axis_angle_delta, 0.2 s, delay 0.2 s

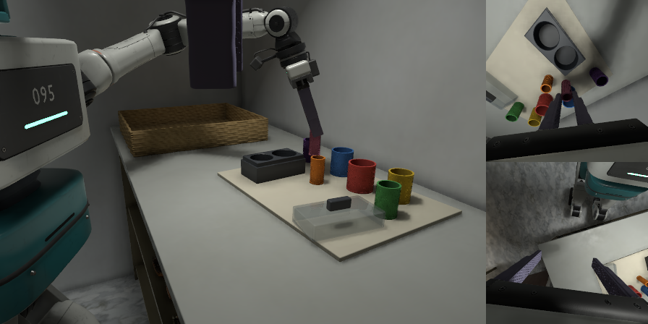R 399 -187 1084, 0 0 -100, 0 100 0, 128. L 576 374 903, 34 -2 -94, 5 100 0, 27. Base. Camera 420 -449 1094, -2 95 -31, 100 2 -1

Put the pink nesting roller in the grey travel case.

right position: 0.0 0.0 0.0
left position: -6.3 1.4 2.9; rotation: 0.04 0.99 0.17 0.2; gripper: 2.2
base: 0.0 0.0 0.0
